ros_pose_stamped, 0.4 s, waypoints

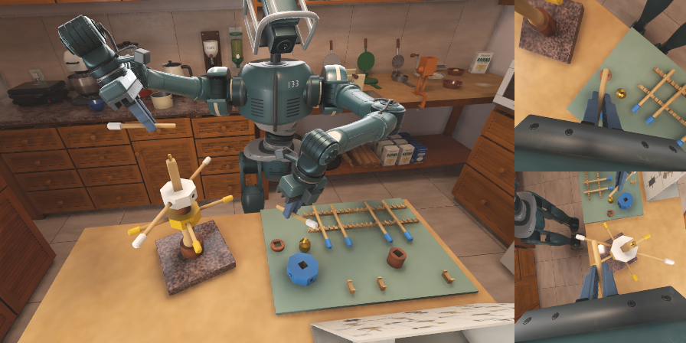R 490 -296 396, -7 39 -92, 97 23 2, 9. L 547 38 179, -9 -25 -96, -57 81 -16, 9. Base. Camera 1060 -5 655, -82 -6 -56, -6 100 -3
right_pose: {position: {x: 0.4903, y: -0.2958, z: 0.3965}, orientation: {x: -0.605, y: -0.770, z: -0.134, w: 0.152}}
right_gripper: {position: 0.0088}
left_pose: {position: {x: 0.5470, y: 0.0383, z: 0.1786}, orientation: {x: 0.292, y: -0.947, z: 0.110, w: 0.079}}
left_gripper: {position: 0.0088}
base: {forward: 0.0000, left: 0.0000, turn_left: 0.000}

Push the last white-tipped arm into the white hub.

right_pose: {position: {x: 0.4897, y: -0.2943, z: 0.3963}, orientation: {x: -0.605, y: -0.771, z: -0.132, w: 0.151}}
right_gripper: {position: 0.0000}
left_pose: {position: {x: 0.5468, y: 0.0394, z: 0.1788}, orientation: {x: 0.292, y: -0.947, z: 0.111, w: 0.078}}
left_gripper: {position: 0.0000}
base: {forward: -0.0009, left: -0.0175, turn_left: -0.080}
